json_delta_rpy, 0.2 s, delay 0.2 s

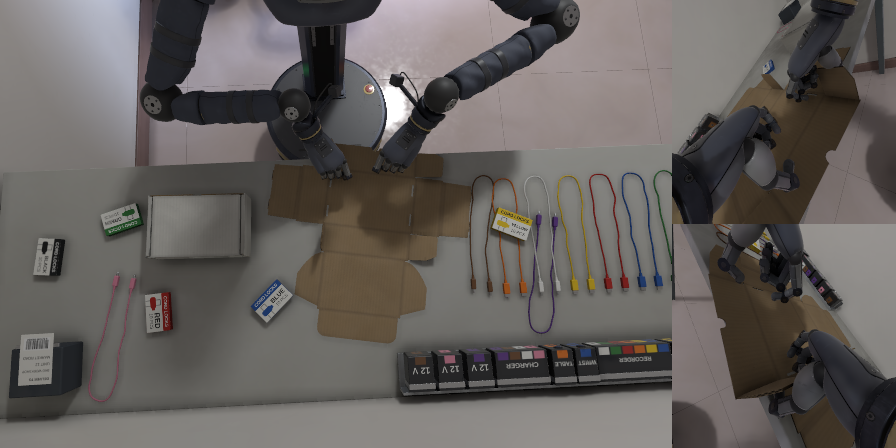R 424 -7 817, 10 7 -99, 82 55 13, 31, tips 16 15 107, 16 78 107, 6 45 74, -10 40 66, -21 39 59. L 429 127 854, 8 -9 -99, -70 70 -12, 29, tips 17 -17 107, 16 -78 107, 7 -43 74, -10 -40 66, -21 -39 59. Base. Camera 712 -41 1778, -14 2 -99, 9 100 1

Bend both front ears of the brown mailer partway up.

{"right": {"grip": 0.31}, "left": {"position": {"x": 0.0, "y": -5.1, "z": -21.2}, "rotation": {"roll": 0.0, "pitch": 0.1, "yaw": 1.9}}}
